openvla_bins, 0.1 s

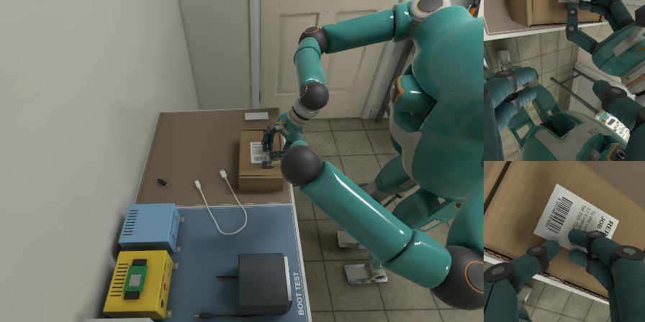R 91 -34 918, -40 56 72, -47 -80 36, 8, tips 0 -13 146, 12 12 147, -12 12 146. L 148 -6 751, 19 -6 98, -6 -100 -5, 59, tips 0 39 145, 12 -38 147, -12 -38 146. Base. Camera 763, -5 -65 -76

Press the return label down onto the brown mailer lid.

128 128 128 128 128 128 17 128 128 128 128 128 128 128 128 128 128 128 128 128 128 128 121 128 128 128 128 128 128 128 128 128 128 128 128
